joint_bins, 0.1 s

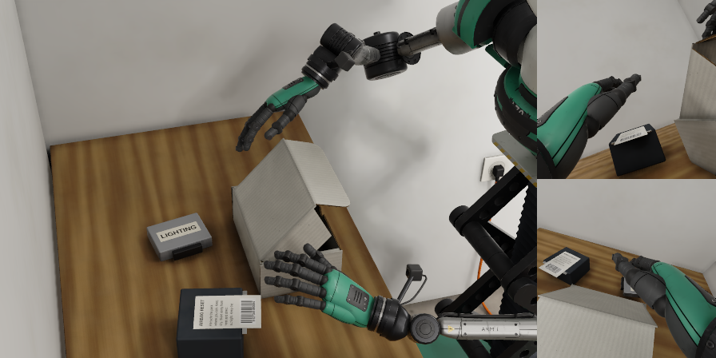R joints 42 42 -27 124 38 -81 64, 529 -134 220, 18 40 -90, 97 -19 11, 23, tips 69 88 87, 31 122 115, 5 130 121, -20 122 116, -44 103 100. L joints 18 31 -24 91 -14 18 62, 604 120 115, 67 -62 -41, -47 8 -88, 23, tips 69 -88 87, 31 -122 114, 6 -130 121, -20 -122 116, -44 -103 100. Torso joints 254. Base. Camera 968 1063 1133, -25 -75 -61, -94 33 -1

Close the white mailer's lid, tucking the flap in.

141 122 118 122 128 114 122 62 128 128 128 128 128 128 128 128 128 128 128 128 128 128 128 130 126 129 123 121 132 132 62 128 128 128 128 128 128 128 128 128 128 128 128 128 128 128 128 128 128 128
